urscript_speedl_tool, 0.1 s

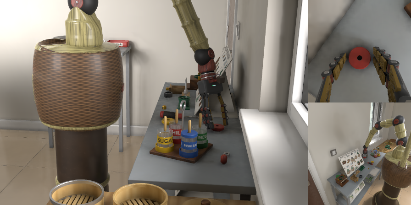R 260 572 1631, 19 93 -32, -86 0 -51, 68. Camera 603, 0 29 96, 100 -1 0

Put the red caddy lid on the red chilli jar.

speedl(in_tool([-0.004, 0.003, -0.006, 0.00, 0.00, 0.00]), a=5)
rq_move(124)
